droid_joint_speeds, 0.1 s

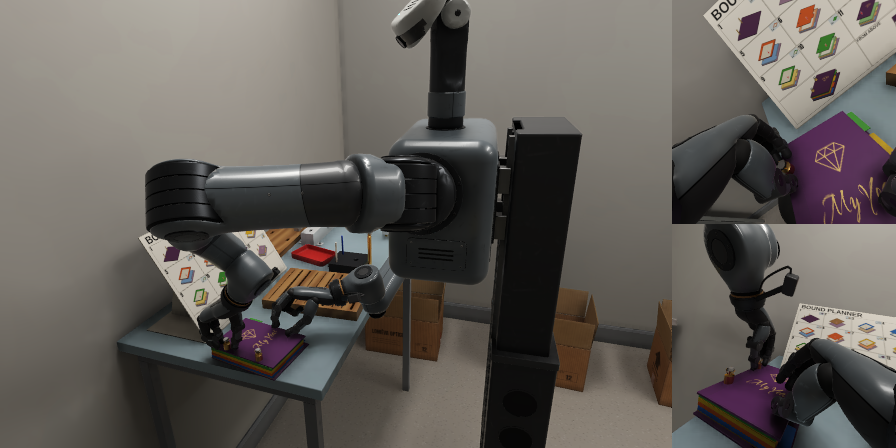R joints 8 43 -74 112 -65 -49 128, 397 29 57, 46 51 -73, 86 -5 51, 19, tips 17 30 123, 25 65 125, 6 65 125, -13 40 66. L joints 87 57 -109 111 -141 48 -83, 502 110 51, -1 -2 -100, -100 8 0, 23, tips 17 -27 123, 25 -66 124, 6 -67 125, -13 -40 66. Torso joints 731. Base. Camera -21 820 639, 31 -88 -35, -95 -31 -5

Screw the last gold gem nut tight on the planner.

[0.00, -0.02, -0.01, 0.00, 0.01, -0.01, -0.02, 0.57, 0.000, 0.000, 0.000, 0.000, 0.000, 0.000, 0.000, 0.000, 0.000, 0.000, 0.000, 0.000, -0.21, -0.52, 0.37, -0.40, 0.52, 1.38, 1.35, 0.76, 0.000, 0.000, 0.000, 0.000, 0.000, 0.000, 0.000, 0.000, 0.000, 0.000, 0.000, 0.000, 0.000, 0.000, 0.000, 0.00]
